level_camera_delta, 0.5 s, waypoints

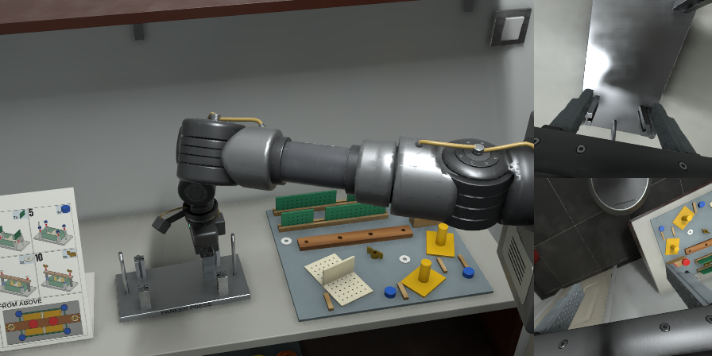R 604 615 1086, 0 100 0, -100 0 1, 110. L -138 999 1077, 0 100 0, -25 0 97, 78. Base. Camera 1066, 0 59 81, 100 1 0

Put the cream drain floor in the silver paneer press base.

R500500500 L515506503500500500500 B500500500
